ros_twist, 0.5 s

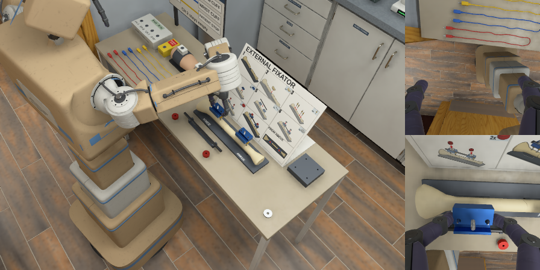R 418 -287 107, -1 -1 -100, -15 -99 1, 49, tips 0 -33 146, 0 33 146. L 299 282 326, 0 0 -100, 0 -100 0, 126, tips 0 75 146, 0 -74 147. Base. Camera -283 -868 1215, 42 40 -82, 69 -73 0

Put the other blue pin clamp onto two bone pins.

right_twist: {linear: {x: 0.000, y: 0.000, z: -0.002}, angular: {x: 0.00, y: 0.00, z: 0.00}}
right_gripper: {position: 0.066}
right_thumb: {thumb_x: 0.000, thumb_y: -0.065, thumb_z: 0.014}
right_index: {index_x: 0.000, index_y: 0.084, index_z: 0.024}
left_twist: {linear: {x: 0.000, y: 0.000, z: 0.000}, angular: {x: 0.00, y: 0.00, z: 0.00}}
left_gripper: {position: 0.126}
left_thumb: {thumb_x: 0.000, thumb_y: 0.000, thumb_z: 0.000}
left_index: {index_x: 0.000, index_y: 0.000, index_z: 0.000}
cmd_vel: {linear: {x: 0.000, y: 0.000}, angular: {z: 0.000}}
